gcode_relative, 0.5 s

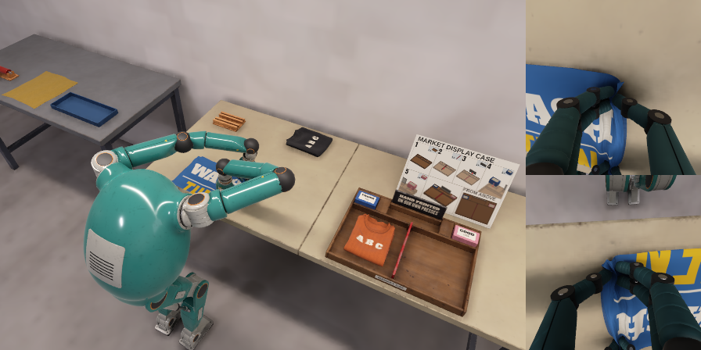R 349 -148 816, 0 5 -100, -1 100 5, 5, tips 0 -11 143, 12 11 145, -12 11 144. L 521 -144 817, 0 19 -98, 0 -98 -19, 0, tips 0 7 143, 12 -7 145, -12 -8 146. Base. Camera -584 -892 2176, 61 36 -71, 49 -87 -1

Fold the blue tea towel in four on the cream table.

T1 G91 G1 X-0.1 Y5.9 Z0.6 A2.4 B0.0 C0.0 S0.0
T1 M100 (thumb) 0.0 3.8 -0.2
T1 M100 (index) 0.0 -4.1 0.5
T1 M100 (middle) 0.0 -3.4 0.1
